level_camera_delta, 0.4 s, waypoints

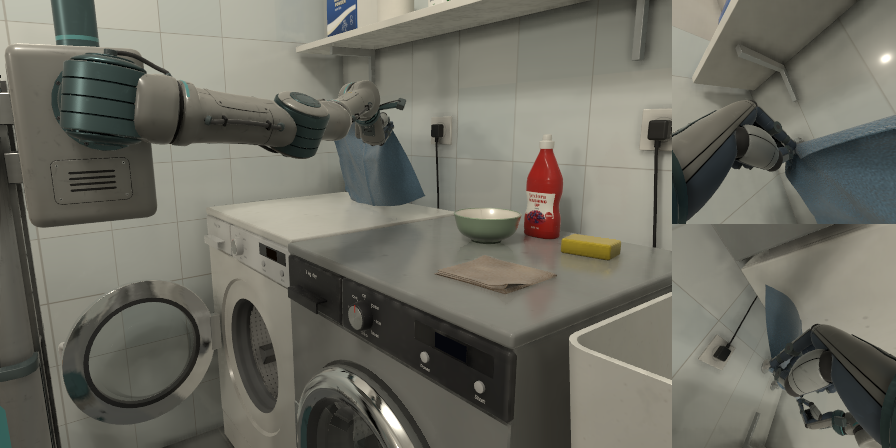R 132 1 1325, 37 -26 89, -5 95 30, 0, tips 19 47 120, 30 56 121, 6 50 122, -8 29 64, -17 31 56. L -7 -9 1660, 63 53 56, -19 81 -56, 0, tips 17 -44 123, 25 -48 119, 6 -48 123, -8 -28 64, -17 -31 57. Camera 1107, 0 20 98, 100 2 0

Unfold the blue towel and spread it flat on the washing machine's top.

R467553485490502502500t500524486i490483493m498488493r500500499l500500501 L466552487496503504500t502469482i494512494m497517490r500500499l500500501
